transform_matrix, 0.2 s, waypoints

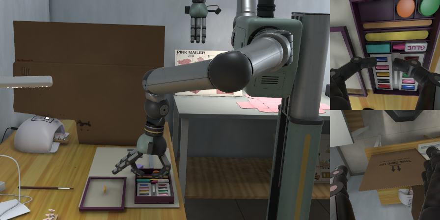R 279 -249 433, 0 0 -100, 0 100 0, 126, tips 0 -75 145, 23 74 147, 0 74 147, -23 74 147. L 447 322 39, 10 -1 -99, -99 7 -10, 23, tips 0 21 129, 23 -102 129, 0 -20 131, -23 -102 129. Base. Camera 385 1426 565, 1 -96 -27, -100 -2 3
right matrix: -1.000 0.000 -0.002 0.279 0.000 1.000 -0.001 -0.249 0.002 -0.001 -1.000 0.433; gripper: 0.126; thumb: 0.000 -0.075 0.145; index: 0.023 0.074 0.147; middle: 0.000 0.074 0.147; ring: -0.023 0.074 0.147
left matrix: -0.074 -0.992 0.100 0.447 -0.997 0.074 -0.007 0.322 0.000 -0.101 -0.995 0.039; gripper: 0.023; thumb: 0.000 0.021 0.129; index: 0.023 -0.102 0.129; middle: 0.000 -0.020 0.131; ring: -0.023 -0.102 0.129
base: 0.000 0.000 0.000

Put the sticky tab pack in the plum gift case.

right matrix: -1.000 0.000 -0.002 0.279 0.000 1.000 0.001 -0.250 0.002 0.001 -1.000 0.433
left matrix: -0.205 -0.974 0.098 0.463 -0.979 0.204 -0.022 0.276 0.001 -0.100 -0.995 0.040; gripper: 0.024; middle: 0.000 -0.019 0.131; ring: -0.023 -0.102 0.130
